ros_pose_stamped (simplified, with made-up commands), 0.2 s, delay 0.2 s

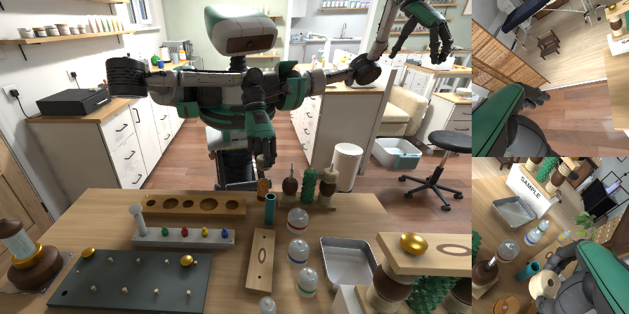R 407 9 188, 1 0 -100, 100 2 1, 36, tips 15 22 124, 24 72 126, 6 73 125, -10 43 56, -22 42 51. L 342 448 431, 0 0 -100, -95 -30 0, 96, tips 15 12 123, 21 -106 124, 4 -106 125, -13 -107 122, -28 -104 102. Base. Camera 949 -157 530, -85 13 -51, 17 99 -2
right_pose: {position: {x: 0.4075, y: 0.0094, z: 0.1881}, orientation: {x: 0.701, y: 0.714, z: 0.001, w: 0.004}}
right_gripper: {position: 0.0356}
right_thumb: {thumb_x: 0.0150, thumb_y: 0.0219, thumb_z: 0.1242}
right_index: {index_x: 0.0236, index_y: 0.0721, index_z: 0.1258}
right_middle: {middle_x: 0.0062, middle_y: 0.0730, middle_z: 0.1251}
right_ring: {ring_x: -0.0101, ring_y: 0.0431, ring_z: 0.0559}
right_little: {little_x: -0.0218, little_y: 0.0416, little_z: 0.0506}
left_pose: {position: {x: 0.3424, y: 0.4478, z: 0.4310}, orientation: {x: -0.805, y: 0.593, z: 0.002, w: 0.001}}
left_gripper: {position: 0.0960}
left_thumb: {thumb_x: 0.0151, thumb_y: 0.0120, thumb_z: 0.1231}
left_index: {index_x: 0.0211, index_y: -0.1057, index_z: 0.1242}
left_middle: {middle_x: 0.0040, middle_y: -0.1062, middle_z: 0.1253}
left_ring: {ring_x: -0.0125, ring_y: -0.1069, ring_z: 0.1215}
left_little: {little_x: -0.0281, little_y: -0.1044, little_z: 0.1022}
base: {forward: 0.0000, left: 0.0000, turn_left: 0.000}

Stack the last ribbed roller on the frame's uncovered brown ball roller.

right_pose: {position: {x: 0.3777, y: 0.0589, z: 0.2049}, orientation: {x: 0.712, y: 0.702, z: 0.003, w: 0.000}}
right_gripper: {position: 0.0206}
right_thumb: {thumb_x: 0.0173, thumb_y: 0.0475, thumb_z: 0.1173}
right_index: {index_x: 0.0218, index_y: 0.0580, index_z: 0.1226}
right_middle: {middle_x: 0.0060, middle_y: 0.0597, middle_z: 0.1211}
right_ring: {ring_x: -0.0104, ring_y: 0.0425, ring_z: 0.0562}
right_little: {little_x: -0.0213, little_y: 0.0412, little_z: 0.0515}
left_pose: {position: {x: 0.3421, y: 0.4476, z: 0.4311}, orientation: {x: -0.805, y: 0.593, z: 0.001, w: 0.001}}
base: {forward: 0.0001, left: 0.0001, turn_left: 0.000}
